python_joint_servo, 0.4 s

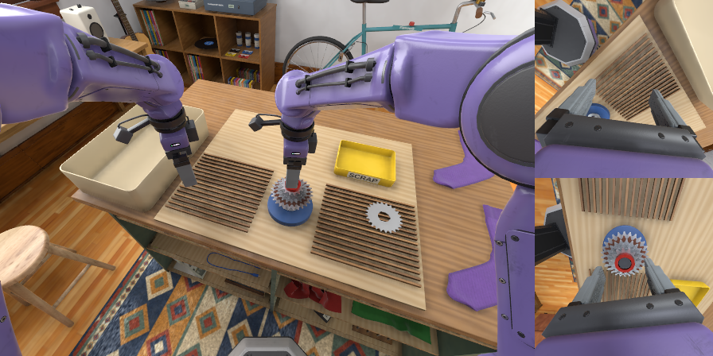R joints 147 -10 21 88 15 -68 136, 518 -61 993, -1 0 -100, 100 -5 -1, 70. L joints 155 -10 0 98 29 -68 -52, 514 196 1019, 0 0 -100, 94 35 0, 94. Torso joints 714. Base. Head 0 50. Camera 127 1 1431, 64 0 -77, 0 -100 0
right.servo_j([2.562, -0.175, 0.364, 1.542, 0.258, -1.178, 2.378])
right.gripper.move(0.070)
left.servo_j([2.711, -0.178, 0.008, 1.705, 0.511, -1.186, -0.907])
left.gripper.move(0.094)
torso.move(0.714)
base.move(0.000, 0.000, 0.000)
head.move(-0.002, 0.871)

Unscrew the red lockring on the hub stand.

right.servo_j([2.546, -0.190, 0.356, 1.549, 0.249, -1.146, 2.376])
left.servo_j([2.617, -0.188, 0.062, 1.648, 0.466, -1.121, -1.012])
